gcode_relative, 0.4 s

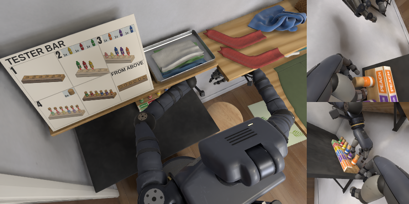R 469 -386 73, 16 50 -85, 52 69 50, 10, tips 15 29 124, 15 65 125, 6 43 74, -10 40 66, -21 39 60. L 567 -240 74, 39 18 -91, -42 91 0, 23, tips 15 -20 124, 15 -73 125, 7 -44 74, -10 -40 66, -22 -39 60. Base. Camera 98 219 1085, 38 -20 -90, -47 -88 0

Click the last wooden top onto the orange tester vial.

T2 G91 G1 X-0.2 Y-0.5 Z3.0 A0.0 B0.0 C0.0 S22.4
